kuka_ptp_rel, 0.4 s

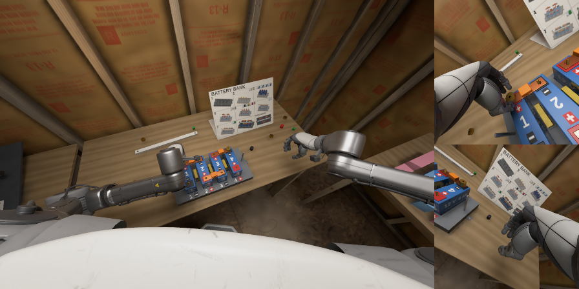R joints 25 78 -58 131 30 -44 51, 504 -300 193, 0 0 -100, 90 44 0, 28, tips 15 29 134, 26 73 135, 7 73 135, -11 43 71. L joints 14 42 -59 133 -4 -101 90, 446 204 137, 0 -1 -100, -92 -39 0, 28, tips 15 -28 134, 26 -73 135, 7 -73 135, -11 -43 71. Torso joints 923. Base. Head 5 55. Camera 126 5 761, 57 5 -82, 9 -100 0

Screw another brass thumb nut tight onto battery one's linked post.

R: PTP_REL {A1 -0.03, A2 0.04, A3 0.02, A4 -0.03, A5 0.03, A6 0.08, A7 -0.02}
L: PTP_REL {A1 -0.39, A2 -2.12, A3 0.32, A4 -1.72, A5 -1.02, A6 -2.74, A7 2.12}
L: GRIP(19.8)
L: SET_thumb({thumb_x 0.1, thumb_y -2.4, thumb_z 0.0})
L: SET_index({index_x 0.3, index_y 7.4, index_z 0.2})
L: SET_middle({middle_x 0.0, middle_y 5.2, middle_z 0.0})
